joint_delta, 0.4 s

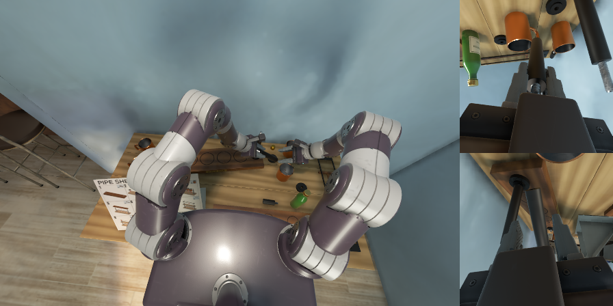R joints 24 34 43 80 63 50 6, 470 -207 189, 23 65 -73, -96 0 -29, 46. L joints -22 33 33 92 106 34 5, 460 -104 220, 22 -66 -72, 96 -1 30, 26. Torso joints 809. Base. Camera 13 5 891, 54 5 -84, 9 -100 0

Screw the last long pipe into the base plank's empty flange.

R499496499503499501503500 L501496501503501504500487 B500500500
